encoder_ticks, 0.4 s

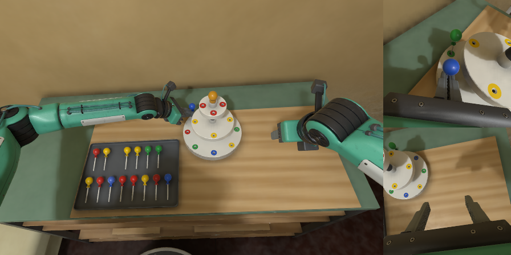R joints 121 57 -119 113 89 -60 36, 612 -277 243, 41 14 -90, 33 -94 0, 70. L joints 77 35 -94 89 66 -29 23, 731 56 71, 52 -56 -64, -69 -72 8, 2. Torso joints 608. Base. Camera 246 -153 763, 51 22 -83, 31 -95 -7
3424,2701,697,3334,3058,1363,2458,70,2920,2443,977,3060,2794,1717,2307,2,608,0,0,2048

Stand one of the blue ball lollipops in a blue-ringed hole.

3424,2701,697,3334,3058,1363,2458,70,2910,2441,976,3055,2786,1724,2306,0,608,0,0,2048
